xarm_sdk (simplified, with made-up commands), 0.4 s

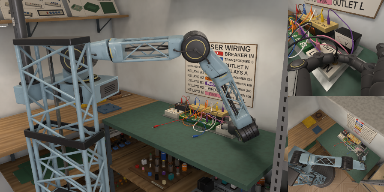R 583 -593 894, 89 33 -31, 35 -94 -1, 5, tips 0 -16 157, 30 109 169, 0 12 159, -30 108 169. Camera -857 -792 1505, 85 45 -29, 45 -89 -5
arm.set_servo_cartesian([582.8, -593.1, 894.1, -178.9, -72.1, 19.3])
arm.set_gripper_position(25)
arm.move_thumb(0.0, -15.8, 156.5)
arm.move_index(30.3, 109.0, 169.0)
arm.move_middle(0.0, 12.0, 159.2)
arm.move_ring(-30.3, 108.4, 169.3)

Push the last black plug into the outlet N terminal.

arm.set_servo_cartesian([581.7, -593.0, 881.4, -179.0, -72.1, 19.4])
arm.set_gripper_position(0)
arm.move_thumb(0.0, -1.9, 147.9)
arm.move_index(30.3, 97.8, 174.9)
arm.move_middle(0.0, -11.1, 143.9)
arm.move_ring(-30.3, 98.8, 175.1)
